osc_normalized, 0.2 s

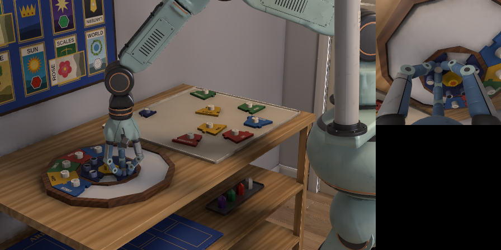R 439 407 36, 2 0 -100, 94 34 1, 15, tips 0 -15 146, 12 7 146, -15 8 146. Base. Camera -548 1357 707, 58 -72 -37, -78 -62 -1

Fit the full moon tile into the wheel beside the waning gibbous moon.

[0.000, 0.000, 0.000, 0.000, 0.000, 0.000, 1.00, 0.000, -0.008, 0.004, 0.014, 0.007, 0.009, -0.018, 0.007, 0.011, 0.000, 0.000, 0.000]
